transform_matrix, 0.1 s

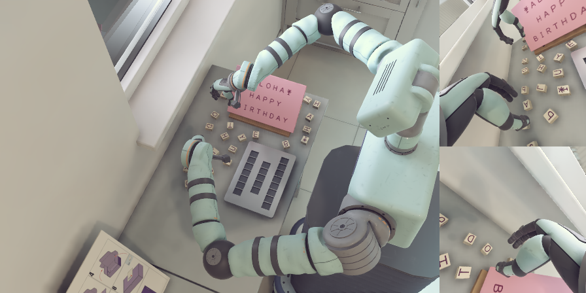R 544 -190 114, -1 0 -100, 98 -19 -1, 38, tips 13 14 105, 18 64 106, 4 64 105. L 525 22 113, -1 1 -100, -56 83 1, 38, tips 13 -14 105, 18 -65 106, 4 -64 105. Base. Camera 134 608 1403, 24 -43 -87, -92 -39 -6
right matrix: 0.193 0.981 -0.010 0.544 0.981 -0.193 0.000 -0.190 -0.002 -0.010 -1.000 0.114; gripper: 0.038; thumb: 0.013 0.014 0.105; index: 0.018 0.064 0.106; middle: 0.004 0.064 0.105
left matrix: -0.825 -0.565 -0.010 0.525 -0.565 0.825 0.008 0.022 0.004 0.012 -1.000 0.113; gripper: 0.038; thumb: 0.013 -0.014 0.105; index: 0.018 -0.065 0.106; middle: 0.004 -0.064 0.105
base: 0.000 0.000 0.000

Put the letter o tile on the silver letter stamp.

right matrix: 0.227 0.974 0.001 0.567 0.974 -0.227 0.003 -0.185 0.003 0.000 -1.000 0.079; gripper: 0.033; thumb: 0.013 0.017 0.105; index: 0.018 0.060 0.106; middle: 0.004 0.063 0.105
left matrix: -0.918 -0.397 0.004 0.554 -0.397 0.918 -0.001 0.002 -0.003 -0.003 -1.000 0.078; gripper: 0.033; thumb: 0.013 -0.017 0.105; index: 0.018 -0.062 0.106; middle: 0.004 -0.063 0.105
